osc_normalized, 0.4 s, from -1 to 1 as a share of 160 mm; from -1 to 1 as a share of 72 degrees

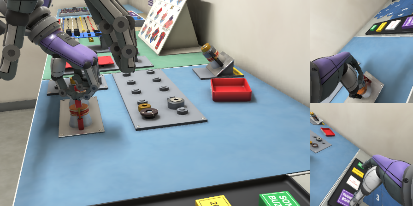R 450 -316 210, 0 0 -100, 100 0 0, 96, tips 15 -12 123, 21 106 124, 4 106 125, -13 107 122. L 458 6 56, 1 0 -100, -90 43 -1, 0, tips 17 -40 105, 20 -51 107, 7 -44 73, -10 -41 65. Base. Camera 457 -708 302, 20 92 -34, 97 -22 -4

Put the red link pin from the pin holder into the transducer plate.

[0.000, 0.000, 0.000, 0.000, 0.000, 0.000, -1.00, 0.000, 0.000, 0.000, 0.000, 0.000, 0.000, 0.000, 0.000, 0.000, 0.000, 0.000, 0.000, 0.000, -0.003, -0.080, -0.005, 0.002, -0.001, 1.00, 0.007, -0.060, -0.035, 0.010, 0.053, -0.034, 0.000, -0.001, -0.024, 0.000, 0.000, -0.024, 0.000, 0.000, 0.000]
